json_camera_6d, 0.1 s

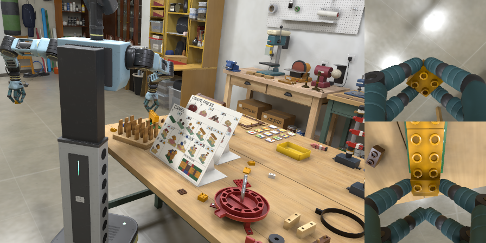R -222 -86 2126, -12 89 45, -92 7 -39, 25, tips 19 -20 131, 19 21 130, -19 5 126, -19 -5 126. L -1066 -135 1956, -7 94 33, -26 30 -92, 1, tips 19 6 130, 19 -11 130, -19 -15 130, -19 14 129. Base. Camera 1501, 7 -94 -33
{"right": {"position": [-0.222, -0.086, 2.126], "rotation": [0.375, 0.459, -0.806, -0.920, 0.073, -0.386], "gripper": 0.025, "thumb": [0.019, -0.020, 0.131], "index": [0.019, 0.021, 0.130], "middle": [-0.019, 0.005, 0.126], "ring": [-0.019, -0.005, 0.126]}, "left": {"position": [-1.066, -0.135, 1.956], "rotation": [0.964, 0.148, -0.223, -0.258, 0.298, -0.919], "gripper": 0.001, "thumb": [0.019, 0.006, 0.130], "index": [0.019, -0.011, 0.130], "middle": [-0.019, -0.015, 0.130], "ring": [-0.019, 0.014, 0.129]}, "base": [0.000, 0.000, 0.000]}

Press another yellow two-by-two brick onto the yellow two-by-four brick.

{"right": {"position": [-0.222, -0.081, 2.128], "rotation": [0.375, 0.460, -0.805, -0.919, 0.073, -0.386], "gripper": 0.010, "thumb": [0.019, 0.004, 0.121], "index": [0.015, -0.016, 0.109], "middle": [-0.019, -0.013, 0.115], "ring": [-0.019, 0.013, 0.115]}, "left": {"position": [-1.066, -0.135, 1.956], "rotation": [0.964, 0.148, -0.223, -0.258, 0.297, -0.919], "gripper": 0.000, "thumb": [0.018, 0.000, 0.127], "index": [0.020, 0.000, 0.126], "middle": [-0.018, -0.007, 0.127], "ring": [-0.018, 0.006, 0.125]}, "base": [0.000, 0.000, 0.000]}
